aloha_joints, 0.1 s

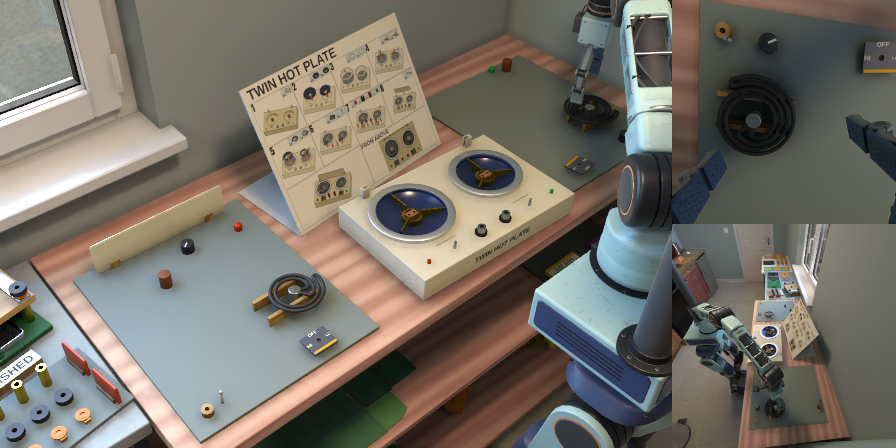R joints 44 63 -8 48 7 70 -72, 486 -492 112, -1 1 -100, -37 93 1, 132. Torso joints 439. Base. Camera -357 913 1085, 58 -47 -67, -64 -77 -1
[0.770, 1.102, -0.135, 0.843, 0.130, 1.216, -1.260, 0.95, 0.439, 0.000, 0.000, 0.000]

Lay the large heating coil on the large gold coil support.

[0.819, 1.246, -0.127, 0.575, 0.119, 1.328, -1.312, 0.95, 0.439, 0.000, 0.000, 0.000]
